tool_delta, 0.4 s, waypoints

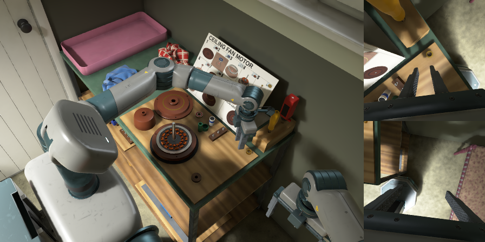R 298 831 301, 0 100 0, 62 0 -79, 128. L 240 1014 737, -1 100 -1, 15 -1 -99, 34. Base. Camera 1075, 0 76 64, 100 0 0

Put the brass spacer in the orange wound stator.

R500500500 L541524517500501500500
